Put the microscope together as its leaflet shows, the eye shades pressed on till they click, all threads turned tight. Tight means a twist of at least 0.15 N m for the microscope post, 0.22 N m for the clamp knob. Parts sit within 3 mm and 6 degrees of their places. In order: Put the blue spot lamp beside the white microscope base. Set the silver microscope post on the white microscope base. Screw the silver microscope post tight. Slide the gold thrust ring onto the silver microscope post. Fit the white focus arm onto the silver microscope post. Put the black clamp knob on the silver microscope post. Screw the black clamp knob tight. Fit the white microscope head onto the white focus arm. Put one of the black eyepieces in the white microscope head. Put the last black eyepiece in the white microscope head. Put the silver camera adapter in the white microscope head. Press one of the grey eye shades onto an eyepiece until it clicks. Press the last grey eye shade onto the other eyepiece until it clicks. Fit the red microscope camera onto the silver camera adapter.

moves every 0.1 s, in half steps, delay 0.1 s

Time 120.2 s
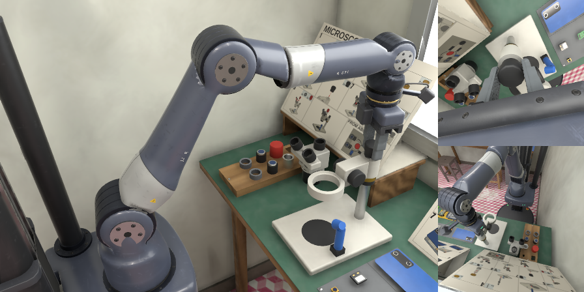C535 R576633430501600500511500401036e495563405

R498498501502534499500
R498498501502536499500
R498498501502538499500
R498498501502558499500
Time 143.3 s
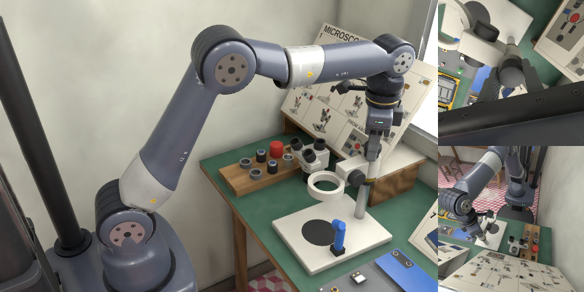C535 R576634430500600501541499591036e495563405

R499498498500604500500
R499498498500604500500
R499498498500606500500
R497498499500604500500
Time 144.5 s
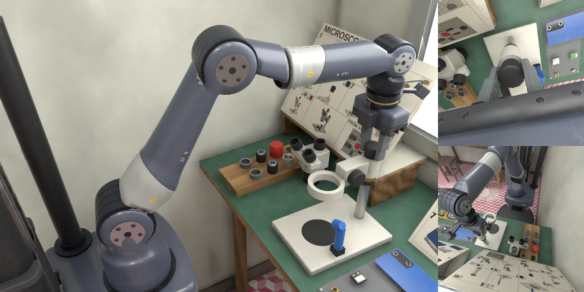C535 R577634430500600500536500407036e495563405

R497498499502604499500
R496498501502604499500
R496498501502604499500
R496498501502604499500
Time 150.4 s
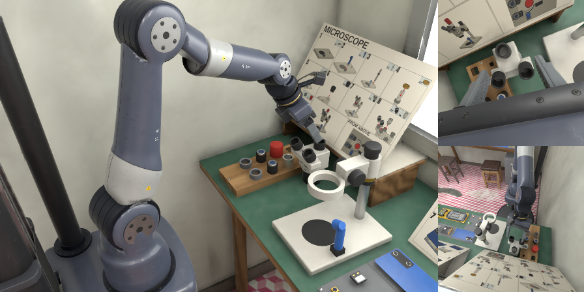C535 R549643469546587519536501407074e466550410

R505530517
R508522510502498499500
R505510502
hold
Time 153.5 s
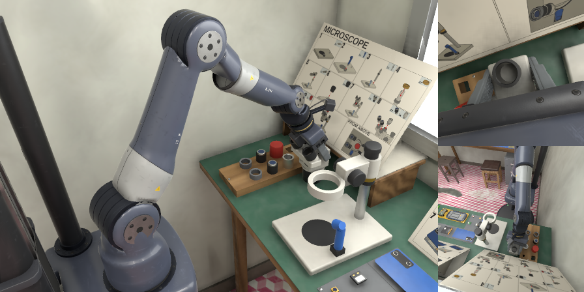C535 R560664476546586521541500409056e482560422

R487416479
R482406466
R475406454
R471412445
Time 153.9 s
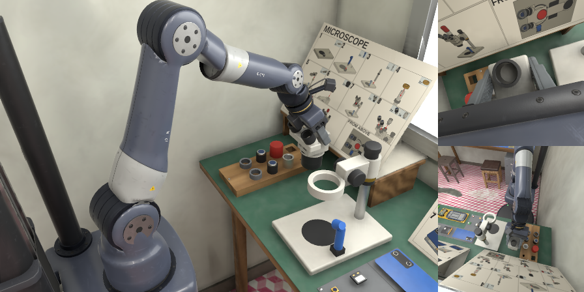C535 R557647471546586521541500409056e473554415

R470416437
R472420429
R473426422
R475430417
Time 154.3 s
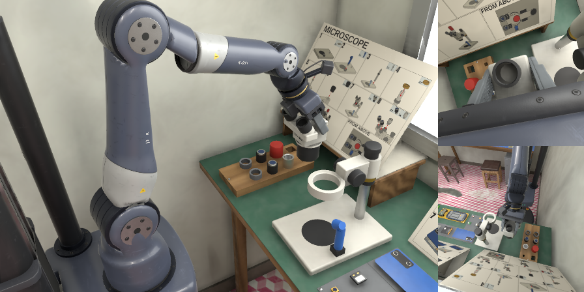C535 R551630457546586521541500409056e460547402

R482436412
R489442408
R499452406
R509462406
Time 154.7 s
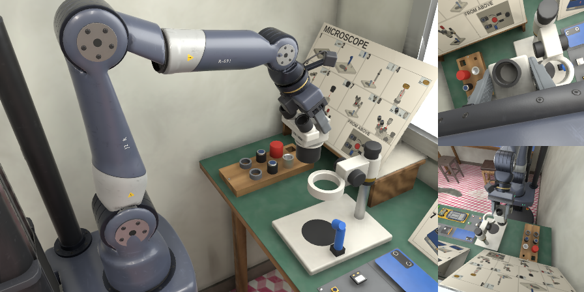C535 R547617438546586521542500409056e447545392

R520480416500500500500
R528498431
R526510453
R517516474
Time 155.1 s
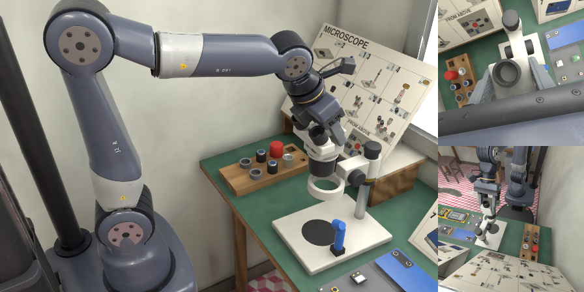C535 R552615421547586522542500409056e444544391

R506514489
hold
hold
hold
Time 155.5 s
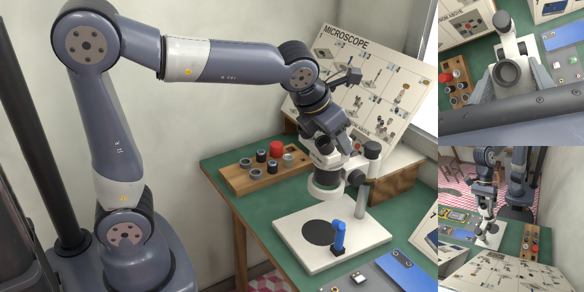C535 R554618419547586521542500409056e446544391

R499498498
R499502498
R499506496
R499506496
R499506498
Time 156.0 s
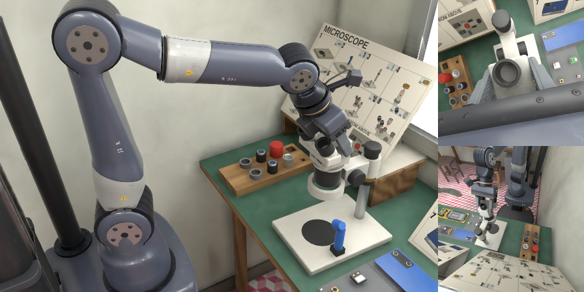C535 R554619419547586521542500409056e447544391

R497506499
R497506499
R497504499
R497506499
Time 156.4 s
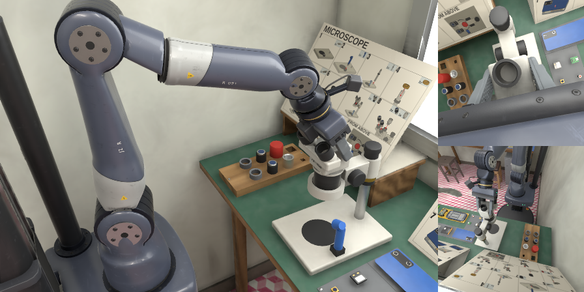C535 R554622419547586521542500409056e448545391

R497506499
R497506499
R497504499
R497506499
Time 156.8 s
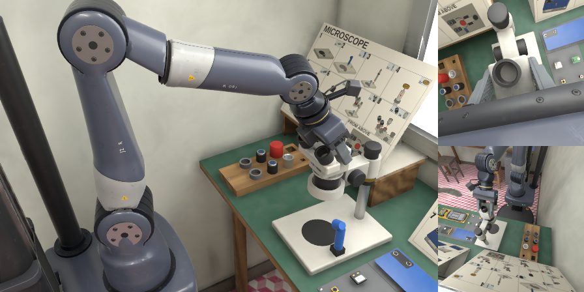C535 R554625419547586521542500409056e449545391

R497506499
R497506497
R497506497
R499506498
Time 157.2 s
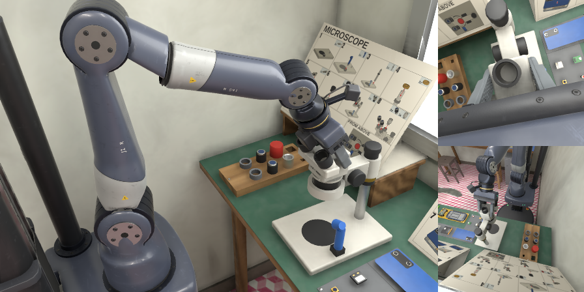C535 R554627419547586521542500409056e449545392

R499506498
R497506499
R497504499
R497504499
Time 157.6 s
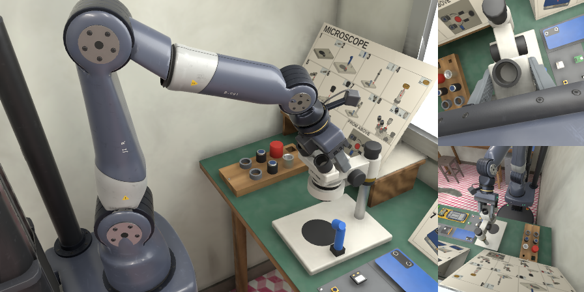C535 R554630419547586521542500409056e451545392

R497506499
R497506499
R497502499
R497500499
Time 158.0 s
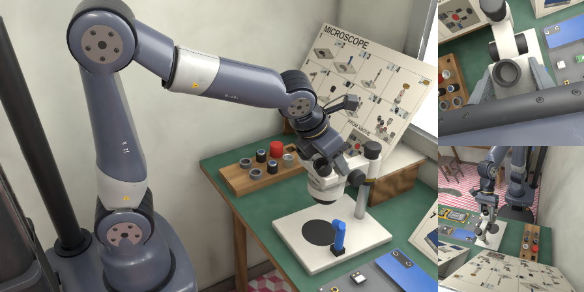C535 R554632419547586521541500409056e452545392

R497502499
R497506499
R497508499
R499494498
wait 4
R500500500500500500512
hold
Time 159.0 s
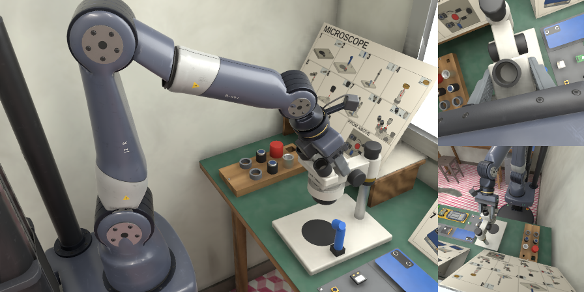C535 R554632419547586521541500409056e452545392

hold
hold
R497498499
R492488497
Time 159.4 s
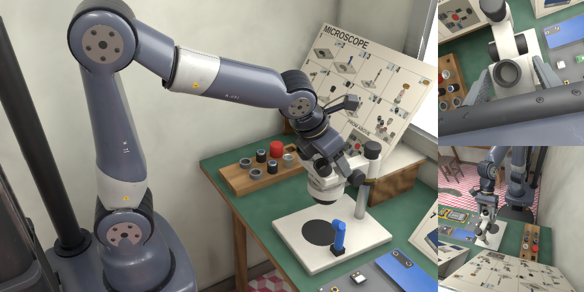C535 R554632419547586521542500409068e452545392

R484472493
R474452493
R465440499
R456438524498496501500
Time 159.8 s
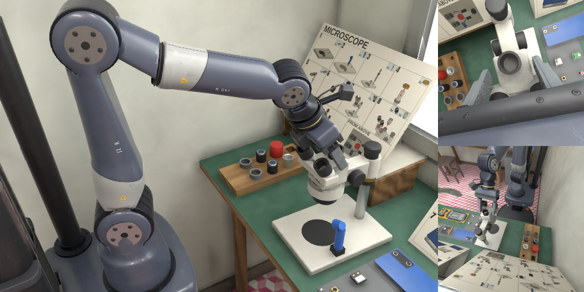C535 R550624418547586521542500409068e446544391

R452446552499494503500
R457478575499494503500
R463514590499492503500
R466540591500490504500
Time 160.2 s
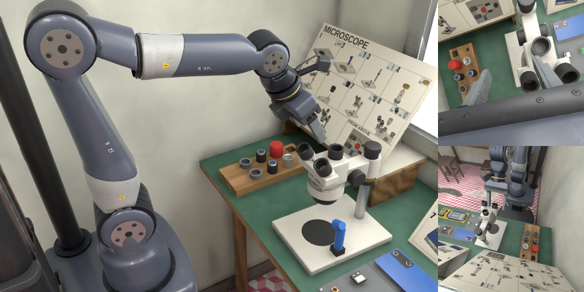C535 R540616431545587522545499411068e437544388

R466552587500490504500
R468562582499490503500
R466568576499490503500
R464574572500490504500
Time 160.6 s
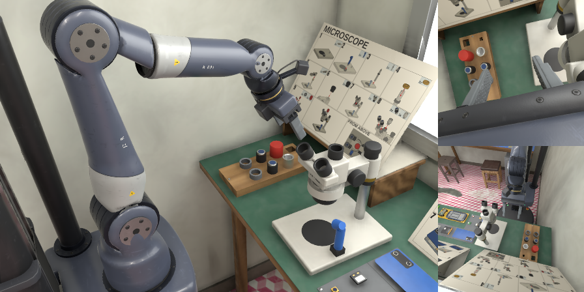C535 R533628450541588524551499414068e443544391

R463578569500492504500
R464582562499492503500
R467586557499492503500
R473588552499492503500
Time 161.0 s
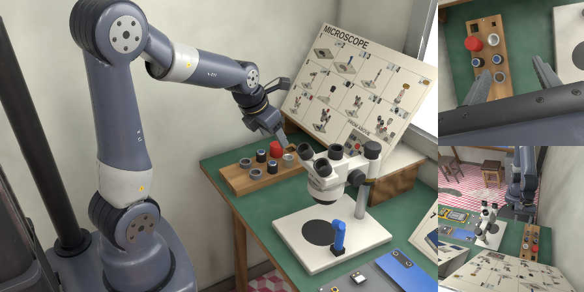C535 R525646465538589525556499417068e452545400

R481588544501494502500
R491580536501496502500
R500568526
R507548517
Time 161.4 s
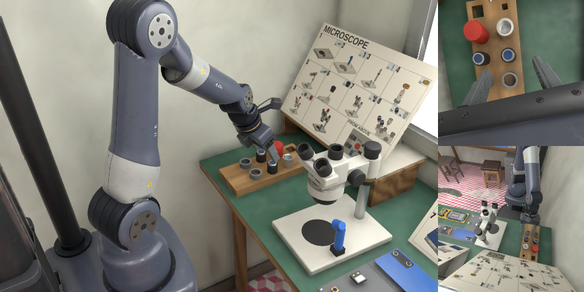C535 R522664475535590525559499419068e462550413

R507532508
R505516502
hold
hold
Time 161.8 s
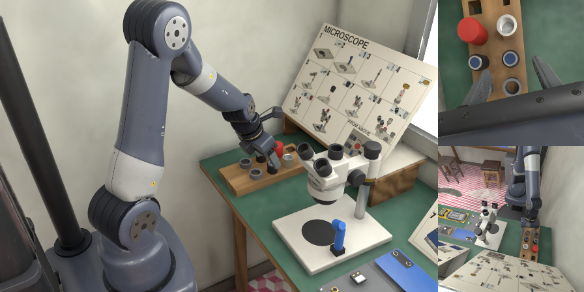C535 R523671477535590525559499419068e467553419

hold
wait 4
R505514502500500500478
R511528506
R515536509
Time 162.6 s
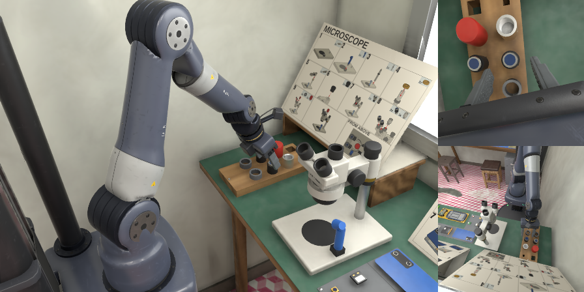C535 R524673477535590525559499419057e468554420

R514536507
R511530506
R509518505
R505508502
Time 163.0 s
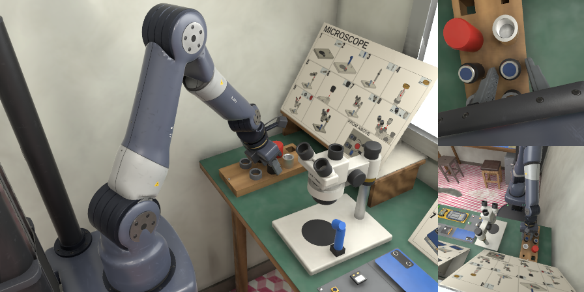C535 R527680479535590525559499419046e473558426

hold
hold
hold
R497498499501498502460
R499498498501498502460
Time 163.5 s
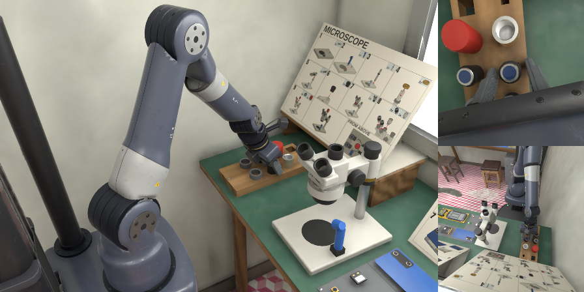C535 R527681479536590525559499419046e474559427

R499498498500500500460
R499500498500500500464
hold
hold
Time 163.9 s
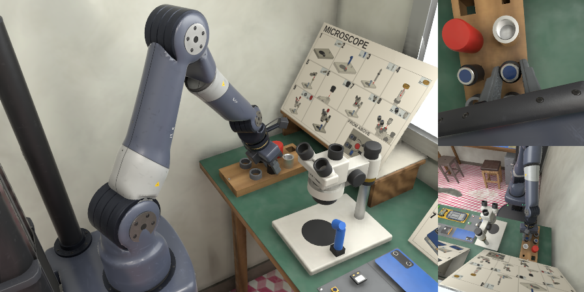C535 R527681479535590526560500420031e474559427

R499492498
R501480497
R501464497
R499454496
